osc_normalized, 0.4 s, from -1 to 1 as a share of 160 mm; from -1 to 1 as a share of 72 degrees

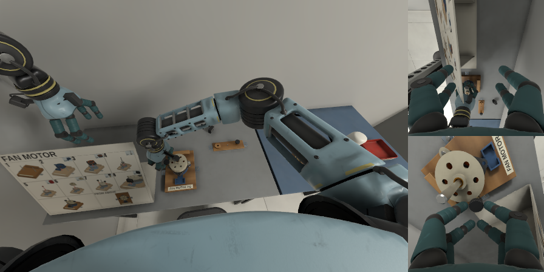R 374 134 910, 5 7 -100, -83 56 0, 26, tips 18 -21 131, 19 21 131, -19 9 127, -19 -9 127. L 420 312 1115, 0 0 -100, 100 -3 0, 77, tips 18 47 131, 19 -47 131, -19 -47 131, -19 46 131. Base. Head -8 57. Camera 123 -7 1454, 53 -8 -84, -14 -99 0

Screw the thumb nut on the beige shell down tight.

[-0.097, -0.005, 0.000, -0.002, 0.000, 0.703, 0.56, 0.000, 0.006, 0.000, 0.000, -0.006, -0.002, 0.000, 0.054, 0.015, 0.000, -0.054, 0.015, 0.000, 0.000, 0.000, 0.000, 0.000, 0.000, -0.38, 0.000, 0.000, 0.000, 0.000, 0.000, 0.000, 0.000, 0.000, 0.000, 0.000, 0.000, 0.000, 0.000, 0.000, 0.000, 0.000, 0.000]
